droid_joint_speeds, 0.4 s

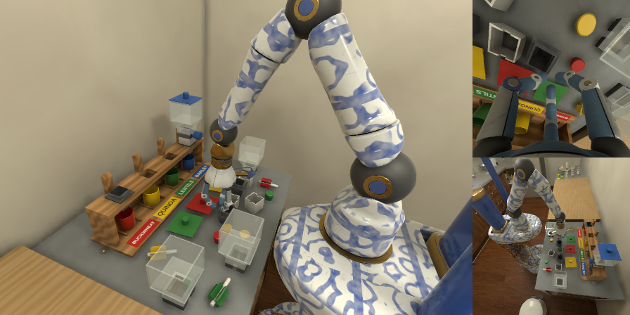R joints 14 31 6 125 -7 24 -90, 427 -57 94, 1 1 -100, 5 100 1, 16, tips 0 -16 147, 14 8 146, -13 7 146. Torso joints 577. Base. Camera 211 476 609, 27 -82 -51, -93 -35 7

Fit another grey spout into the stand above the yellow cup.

[0.03, 0.00, -0.01, 0.09, -0.03, -0.07, -0.03, 0.89, 0.000, 0.000, 0.000, 0.000, 0.000, 0.000, 0.000, 0.000, 0.000, 0.000, 0.000, 0.000, 0.000]
